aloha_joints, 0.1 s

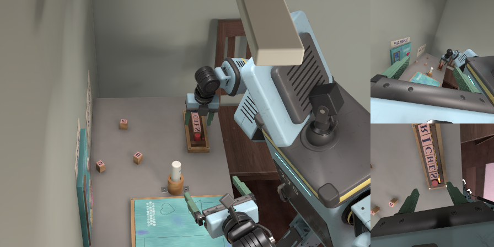R joints -46 38 70 137 67 -94 107, 140 -549 120, 4 -12 -99, -93 35 -8, 70. L joints 93 29 -26 104 -63 73 -16, 444 64 528, -8 -98 -18, -99 7 8, 110. Torso joints 438. Base. Camera 937 822 1550, -35 -65 -67, -90 44 4
[1.620, 0.513, -0.445, 1.808, -1.095, 1.272, -0.284, 1.00, -0.811, 0.661, 1.219, 2.395, 1.167, -1.643, 1.867, 0.64, 0.438, 0.000, 0.000, 0.000]

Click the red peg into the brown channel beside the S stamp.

[1.621, 0.513, -0.446, 1.808, -1.095, 1.271, -0.283, 1.00, -0.818, 0.646, 1.281, 2.463, 1.129, -1.668, 1.895, 0.64, 0.438, 0.000, 0.000, 0.000]
